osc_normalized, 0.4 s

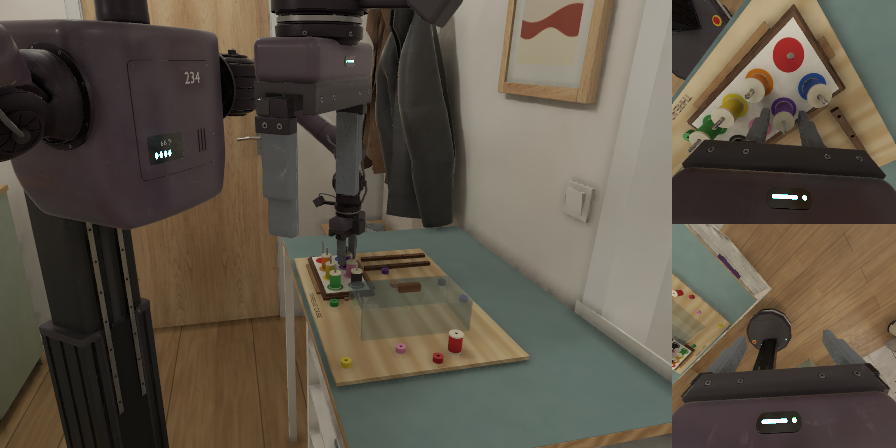R 466 -211 450, 0 0 -100, 0 -100 0, 110. L 200 523 55, 0 0 -100, 17 98 0, 40. Base. Camera 623 -545 559, -37 87 -34, 92 40 1

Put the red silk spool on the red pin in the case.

[-0.002, -0.001, 0.001, 0.000, 0.000, 0.000, -1.00, 0.022, -0.023, 0.330, 0.000, 0.000, 0.000, 0.27, 0.000, 0.000, 0.000]
